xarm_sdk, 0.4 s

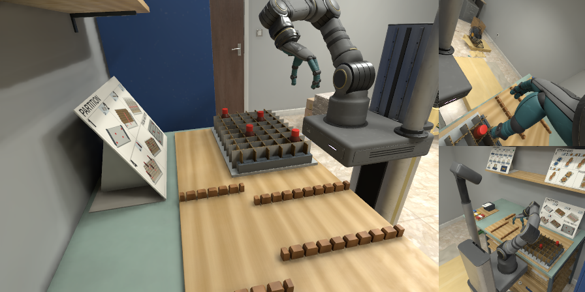R 304 114 250, -9 5 -99, -28 96 8, 70, tips 13 -2 104, 18 81 105, 4 81 105. Base. Camera 662 751 402, -15 -89 -44, -98 19 -5
arm.set_servo_cartesian([303.5, 113.9, 249.6, 175.6, -4.0, -163.3])
arm.set_gripper_position(739)
arm.move_thumb(12.8, -2.0, 104.4)
arm.move_index(18.2, 80.9, 105.5)
arm.move_middle(3.8, 80.5, 105.1)
base.move(0.0, 0.0, 0.0)

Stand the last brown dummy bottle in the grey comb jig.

finish()
